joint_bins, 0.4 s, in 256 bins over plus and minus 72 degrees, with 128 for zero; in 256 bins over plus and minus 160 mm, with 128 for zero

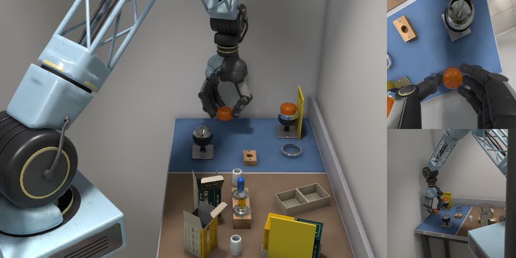R joints -8 44 16 94 -15 45 -82, 732 248 81, -1 1 -100, -40 92 1, 42, tips 0 -31 175, 30 27 177, 0 35 179, -30 27 177. Torso joints 535. Camera -147 -747 803, 52 68 -51, 79 -62 -2

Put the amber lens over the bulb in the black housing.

128 111 126 150 133 122 140 46 128 126 128 128 128 128 128 127 127 128 128 128 128
